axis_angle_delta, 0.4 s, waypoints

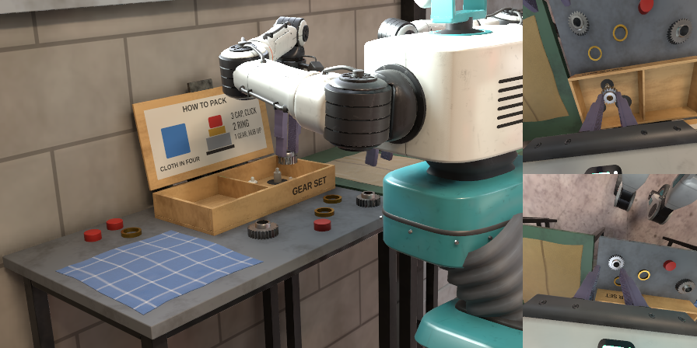R 376 -131 103, 17 3 -98, -18 98 0, 46. L 555 -24 110, 9 2 -100, -17 99 0, 29. Base. Camera -669 920 486, 78 -56 -27, -59 -81 -5

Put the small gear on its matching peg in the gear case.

right position: 0.0 0.0 0.0
left position: 0.0 -0.8 -1.9; rotation: -0.83 -0.54 -0.13 0.3; gripper: 0.0
base: 0.0 0.0 0.0
